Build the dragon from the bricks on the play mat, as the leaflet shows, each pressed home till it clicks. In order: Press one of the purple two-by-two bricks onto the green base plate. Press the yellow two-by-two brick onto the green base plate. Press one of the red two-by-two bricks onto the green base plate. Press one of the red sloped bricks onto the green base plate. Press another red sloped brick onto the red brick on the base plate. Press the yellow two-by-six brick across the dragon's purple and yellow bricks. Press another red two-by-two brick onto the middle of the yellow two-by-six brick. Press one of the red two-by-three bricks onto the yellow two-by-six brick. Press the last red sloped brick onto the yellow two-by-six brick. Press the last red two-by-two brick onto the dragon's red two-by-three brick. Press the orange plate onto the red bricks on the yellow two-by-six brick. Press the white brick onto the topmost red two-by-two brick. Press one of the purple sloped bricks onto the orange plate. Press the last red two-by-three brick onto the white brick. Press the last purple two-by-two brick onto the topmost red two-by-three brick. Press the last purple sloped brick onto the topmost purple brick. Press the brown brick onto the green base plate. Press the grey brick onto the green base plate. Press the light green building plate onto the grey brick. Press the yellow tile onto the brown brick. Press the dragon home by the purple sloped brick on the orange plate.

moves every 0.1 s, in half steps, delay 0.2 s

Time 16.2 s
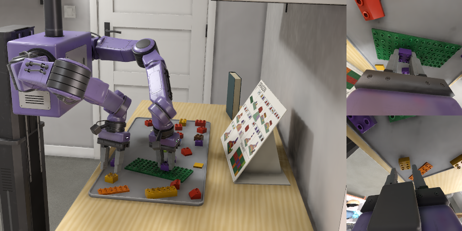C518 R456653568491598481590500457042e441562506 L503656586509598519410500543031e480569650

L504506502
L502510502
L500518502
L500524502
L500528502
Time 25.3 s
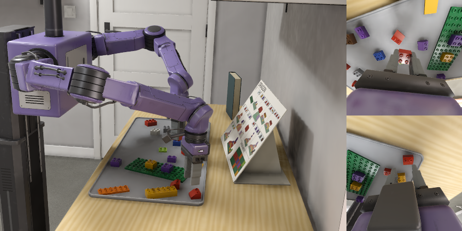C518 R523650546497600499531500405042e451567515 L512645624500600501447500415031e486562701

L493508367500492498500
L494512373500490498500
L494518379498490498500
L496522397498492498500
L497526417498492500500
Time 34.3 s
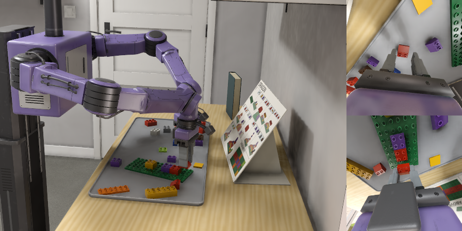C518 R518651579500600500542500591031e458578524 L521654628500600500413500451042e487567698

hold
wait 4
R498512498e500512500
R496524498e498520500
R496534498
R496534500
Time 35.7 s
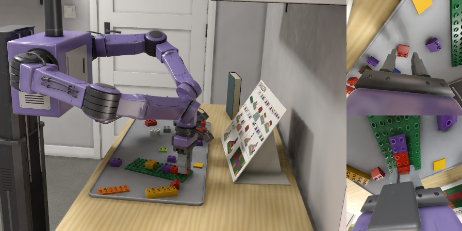C518 R518657579500600500542500591031e457581524 L521654628500600500413500451042e487567698

R500516500
R500524498
R500526498
R500524498
hold
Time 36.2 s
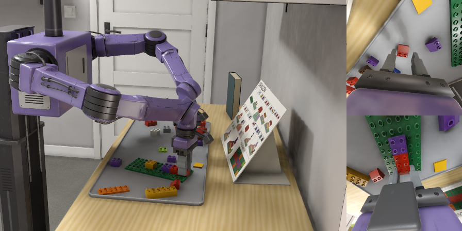C518 R518658579500600500542500591031e458582525 L521653628500600500413500451042e487567698

hold
R500524498500500502500
hold
hold
hold
R500514498 L506512500
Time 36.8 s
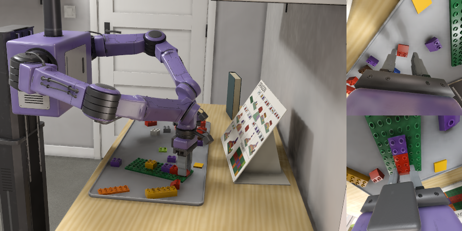C518 R518659579500600500543500590031e458582525 L520653628500600500413500451042e487567698

R500508498 L510522501
R500504498 L510534501
R500502498500500502511 L508536501
L504530500
R500500500500500500500 L500522500
hold
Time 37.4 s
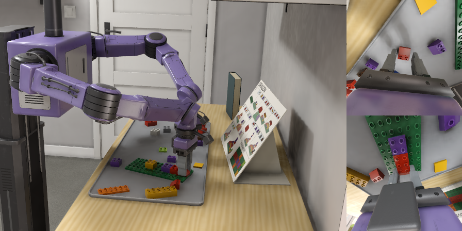C518 R518659579500600500543500590038e458582525 L522658628500600500413500451042e487569697

R498494502 L498506500500500500460
R500482500 L500502500500500500460
R498468498e497490492 L500500500500500500469
R495448488500492498500e490482479
R486438475498484496500e477476462 L500496500
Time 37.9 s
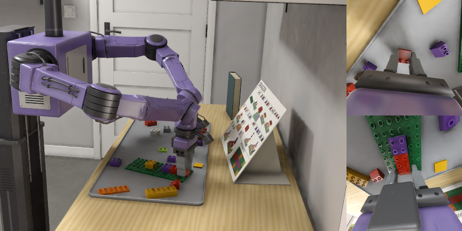C518 R517658579500600500543500590042e458581525 L522660628500600500413500451031e487571696

R474438452496474494500e464470445 L500480498500494500500
R461448433497466492500e447474430 L499460492500486500500
R452466418497460490500e428490418 L492438471500478500500
R449480410497458488500 L486426447500470500500
R445494405497456488500 L477430412502466500500
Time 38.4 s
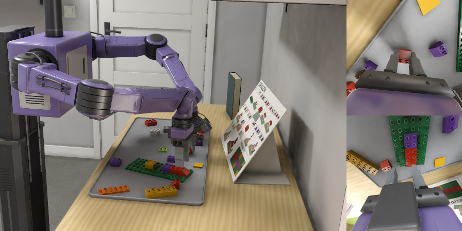C518 R514647573503600499531500595042e452577517 L522658628500600500414500449031e487570696

R447504406499456488500 L471446387502464500500
R449512412499456490500 L466466369500464500500
R454522420501458490500 L465482365500464500500
R461530435501458490500 L464498367498464500500
R472534452501458488500 L466510375498464500500
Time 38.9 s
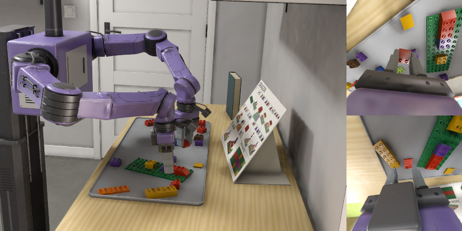C518 R504645554513599500501500600042e434577500 L518645611500600501428500431031e488565684

R482534471501464490500e453516482 L472522393498462498500
R491528485501472492500e469518489 L479532416500464498500
Re488512497 L486536445500470498500
R500508500500492498500 L492532469500478500500
L497522488498486500500
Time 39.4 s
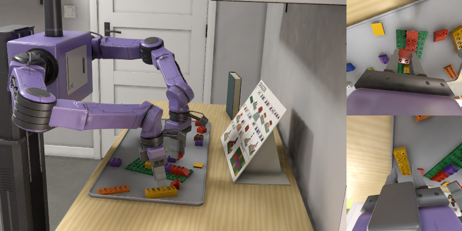C518 R498651545519598505476500597042e421579494 L512647588499600500446500416031e485570663

hold
R500500500
hold
hold
hold
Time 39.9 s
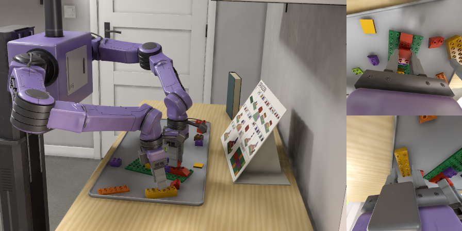C518 R498653545520598506471500596042e420579494 L510652583500600500458500409031e484573659

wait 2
L502502500
L504504500500500498500
L504506500
L502508502
L502506502
L502506502
L502508500
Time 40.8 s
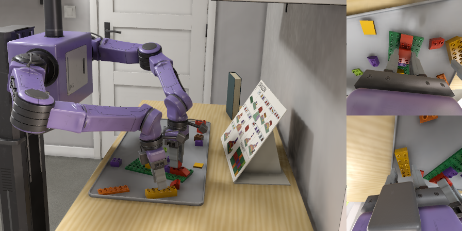C518 R498653545520598506471500596042e420579494 L511653583500600500457500409031e484574658

L500516500
L500522500
L500528500
L500524500
hold
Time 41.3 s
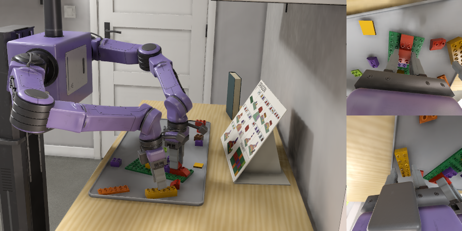C518 R498652545520598506471500596042e420579494 L511654583501600500458500409031e483575658

hold
hold
R506512500 L500516500
R508522501 L500508500
R508532501 L500506500
R504534500 L500504500502498502511
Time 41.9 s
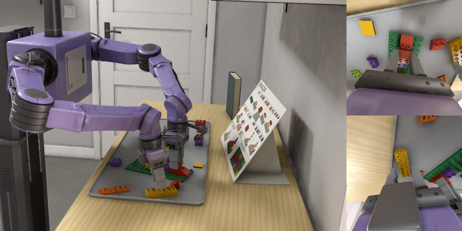C518 R498652545520598506471500596042e421580494 L511654583501600499457500410031e483575658

R502528500
R500522500 L500502500
hold
R500506500500500500460 L500492500
R500500500500500500460 L498478500
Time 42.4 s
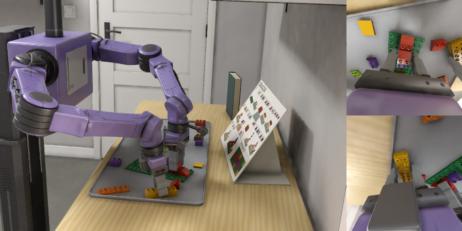C518 R499659545520598506471500596042e422581495 L511655583500600500458500409042e483575658

R500498500500500500460 L500460504500502500500
R500498500500500500490 L500440526500506500500
R500496500500502500490 L502430554500512500500
R500482502500506500490 L503436589500522500500
R500464504500514500500 L503448617500528500500
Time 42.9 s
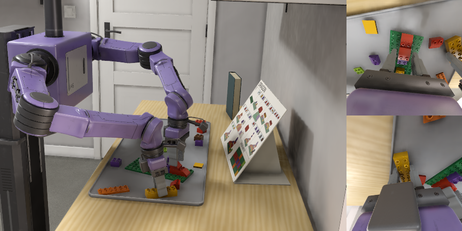C518 R499659545520598506471500596031e422581495 L511649584500600500457500410042e484572660

R499440516500522500500 L503466633500532500500
R498424530500530500500 L503478641500534502500
R498420556500534500500e525482508 L503490643500534502500
R496426580500536500500 L502496645502534502500
R494442600500536500500 L503500645502534502500
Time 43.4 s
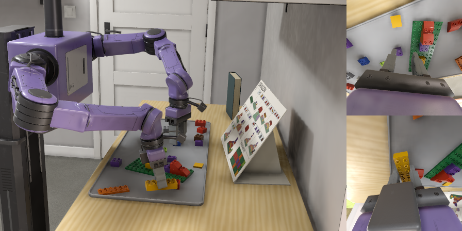C518 R499651547520598504481500598031e422579495 L512639605501600500441500419042e488562683

R495458612500536500500 L505504645502534502500
R493474618500538500500e588490553 L505508645502534502500
R492486620500538500500 L503512645502534502500
R493498618500538500500 L503514645500534500500
R493508610500536500500 L503516643500534500500
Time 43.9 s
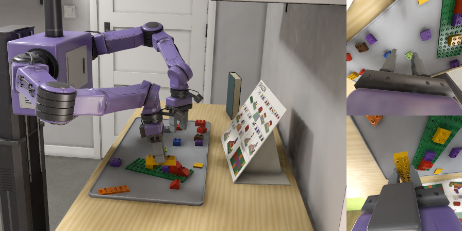C518 R498640563521598499504500600031e435575501 L512639632500600500426500433042e483558709

R495520592500536500500 L503516643500534500500
R494526570500536500500e555506561 L503518643502534502500e431516591
R497530544502532500500 L503522641502534502500
R496528524502524500500 L503526639502534500500
R499518510 L503530633502534500500
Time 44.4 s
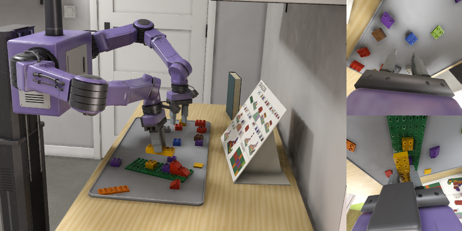C518 R496641587520598493532501595031e452574515 L513642664500600499411500455042e470558730

R500510504500506500500 L502532625502534500500
L502536606502534500500
L501536584500532502500
L502536556500528500500
L501530534500520500500
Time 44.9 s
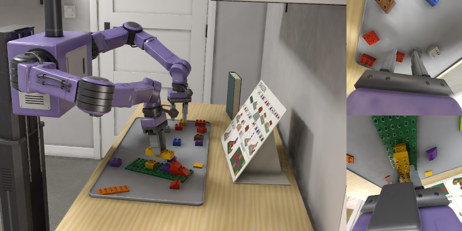C518 R496645590519598491542500591031e454575519 L514648690500600500402500478042e456563744

L501520516502512500500
L499510508502506500500
L500502502
hold
hold
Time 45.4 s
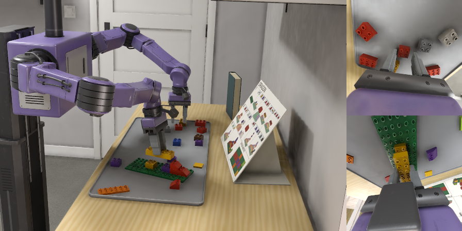C518 R496645590519598491542500591031e454575519 L514653698500600500400500492042e454565745

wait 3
R496514498
R494526498500502500500
R496536498
R500534498
R500526498
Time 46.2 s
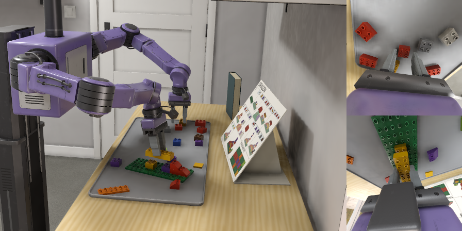C518 R496646590519598491542500591031e454576519 L514653698500600500400500492042e454565745

R500518500
R502510500
R502506502
R502514500
R502522500e498518500
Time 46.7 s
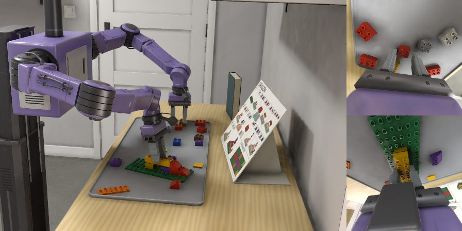C518 R496652590519598491543500590031e454578519 L514653698500600500400500492042e454565745

R502532498
R502538498
R502538498
hold
hold
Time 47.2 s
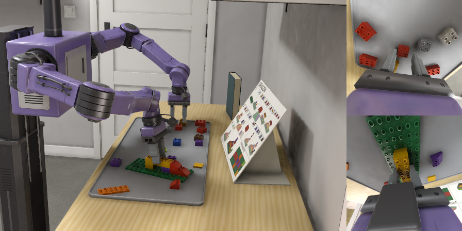C518 R496653590520598491543500590032e454580519 L514653698500600500400500492042e454565745

hold
R502518498
hold
R500514498 L504508500
R500508500 L504516500
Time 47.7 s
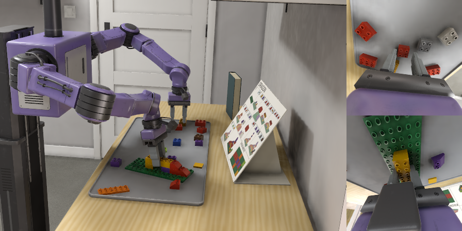C518 R496656590519598491543500590032e454581520 L514653698500600500400500492042e454565745

R498504500 L506528500500498500500
R498502500 L504534500
R498500500500500500511 L502532500
L500526500
L500516500
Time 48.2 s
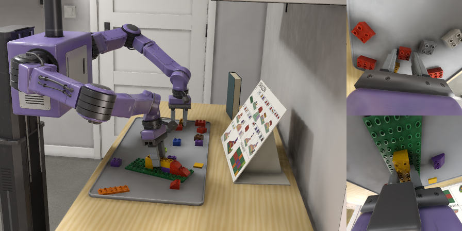C518 R496656590519598491543500590031e454581520 L515657698500600500400500491042e455566745

R500498500
R500486500 L500502500500500500460
R500468500 L500500500500500500460
R506442494502498502500e495476490 L500498500500500500469
R517418487502494504500e491464483
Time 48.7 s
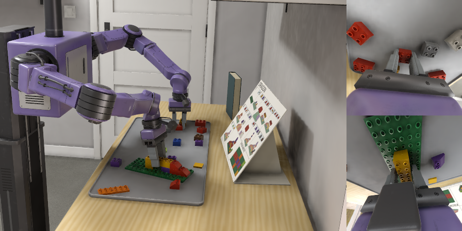C518 R496655590519598491543500590042e454580520 L515660698500600500400500491031e456566744

R539414469503488508500e487466481 L498488498500502500500
R564426447503482510500e482474474 L498472494500504500500
R588452427505480512500e485490481 L496450478500508500500
R601480414505478514500e491504489 L492436453500512500500
R605496410505478514500e498514500 L488432421500516502500
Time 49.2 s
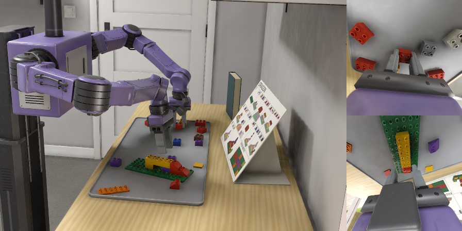C518 R501641586516598493538500593042e452574516 L515659698500600500400500492031e456566744

R603504412505476512500e507518511 L483438392500516502500
R593508421503476512500e518518524 L478452372500518502500
R578504432503476512500e524516530 L475464362500518500500
R560498449501480512500 L475472358500518500500
R543494463501484510500 L473478355498516500500
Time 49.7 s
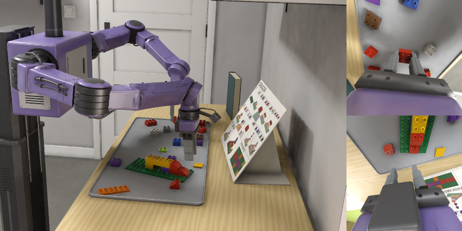C518 R521639568507600499523500597042e453576517 L512646682500600500400500502031e460561740

R526496478502488506500 L473484355498516500500
R513498489 L474488353498516500500
L474492353498518500500
L474494353498518500500e557504390
L474496353498516500500
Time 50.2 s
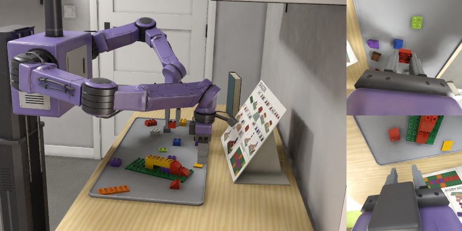C518 R530638561500600501511499599042e456577522 L506642650500600501401500515031e475556723

L474498353498516500500
L474502353498516500500
L474504351498518500500
L475508356498518500500
L477512362498518500500
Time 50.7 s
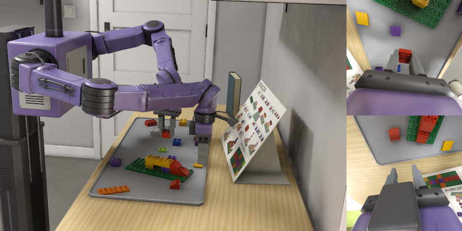C518 R531638561500600500511500599042e456577522 L501641620500600501404499527031e485556699

L480518376498516500500
L482522396498516500500
L488524423498514498500
L492526449498512498500
L498522472498508498500
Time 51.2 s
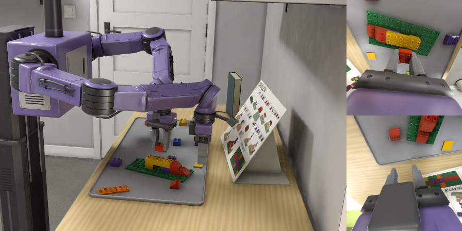C518 R531639561500600500511500599042e456577522 L496644595499600501408499538031e487561674

hold
hold
hold
hold
hold
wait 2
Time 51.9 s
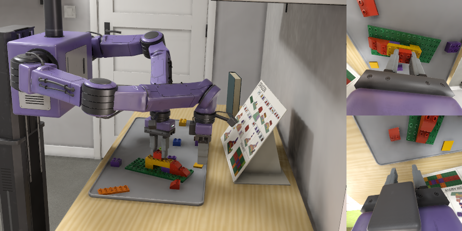C518 R531639561500600500511500599042e456577522 L496647590500600500409500542031e486564668

L500502500
L500502500500502502500
L500504500
L500504500
L502504500500500500500
L502506500
L502510500
L500518500
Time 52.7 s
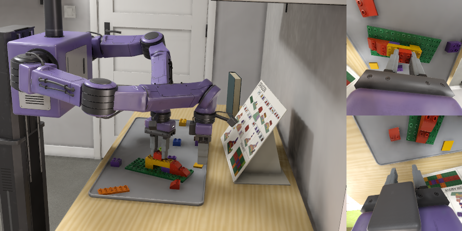C518 R531639561500600500511500599042e456577522 L496648590499600500410499543031e486564668

L498524500
L498526500
hold
L500526500
hold
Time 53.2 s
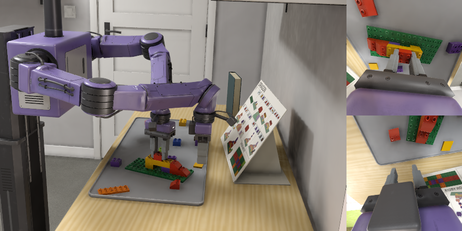C518 R530638561500600500511500599042e456577522 L496649589500600500410500543031e486565667

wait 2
L500516502
L500508502
L500506500
L500504500500500500511
hold
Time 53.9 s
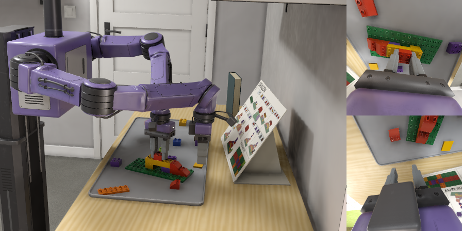C518 R530638561500600500511500599042e456578522 L496649589500600500410500543031e486565667

hold
L500500500
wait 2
L498496500
L498480502
L500462506
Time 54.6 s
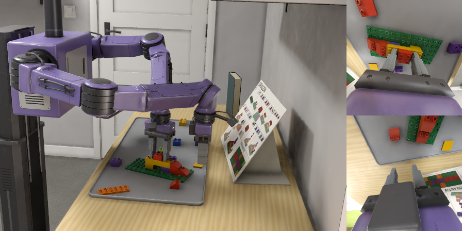C518 R531638561500600500511500599042e456577522 L496649589500600500410500543041e486565667

L498442526500502500500
L496432552500506500500
L491438586502510502500
L489452613502514502500
L488470629502516502500
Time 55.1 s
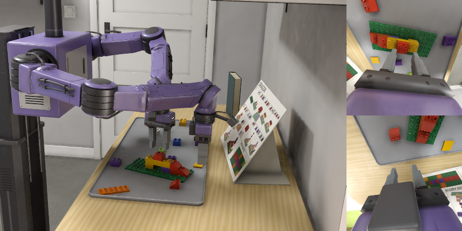C518 R531639561500600501511499599042e456577522 L496642593500600499410501544042e486560672

L487482637500518500500
L487492639500518500500
L487496639502518500500
L485502641502518502500
L485506639502518502500
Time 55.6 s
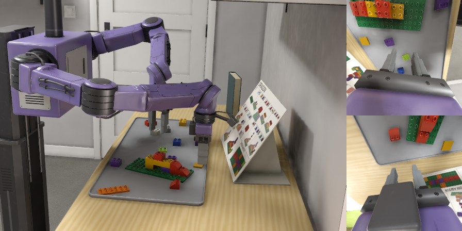C518 R531639561500600500511500599042e456577522 L493635620500600499416501554042e485553697

L485510639502518502500
L485512639502518500500
L487514639502518500500
L487514639502516500500
L485518639502516502500
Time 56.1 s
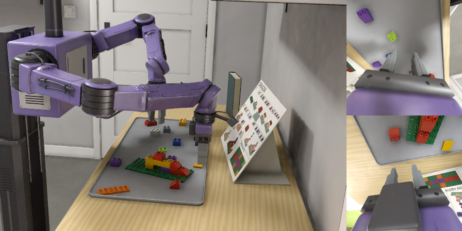C518 R531639561500600500511500599042e456577522 L491636648500600499424500564042e474552723

L485520639502518502500
L485524639502518502500
L485524637502518500500
L485528635502518500500
L484532631500518500500e350632550
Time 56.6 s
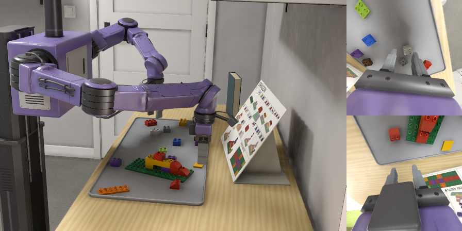C518 R531639561500600500511500599042e456577522 L488640677500600500432500573042e452559745

L484538625502518502500e357624529
L484542621502516502500e375592510
L488546603504516500500e404560500
L489546583504516500500e432536497
L494542556504514500500
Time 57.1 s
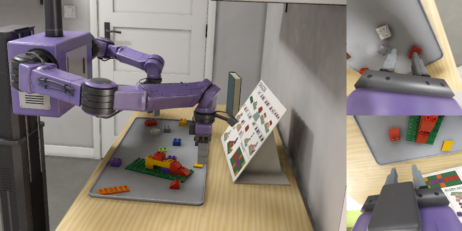C518 R530638561500600500511500599042e456577522 L486646702500600499441501581042e423582756

L497534534502512500500
L499522516
hold
hold
hold
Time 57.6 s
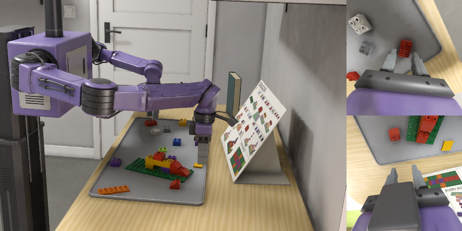C518 R531639561500600500511500599042e456578522 L485653711500600500448500586042e414587755

hold
R486506499498500498500 L500510500
R468514497 L500520500
R442520495498500494500 L498528500
R420524494501500492500 L498532500
R408530495501500492500e437512433 L498526498
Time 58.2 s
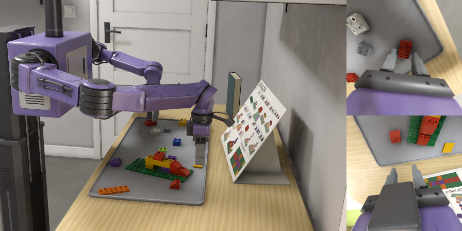C518 R528640561501600499511500599042e455578520 L485656712500600500448500586042e414587755

R406538495499500492500 L500520498
R426548496499500492500 L500512500
R450554496499500492500 L502506500500500500460
R474548498500500494500 L500502500500500500460
R488538499500500496500 L500498500500500500460
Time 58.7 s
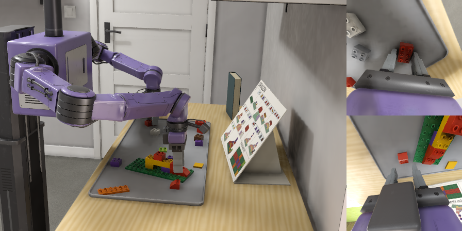C518 R511647559508600499511500599042e444579508 L484660711500600500448500586042e415587755

R496522500
L500496500
L500480498500504500500
L501460492500510500500
L500438472500518500500
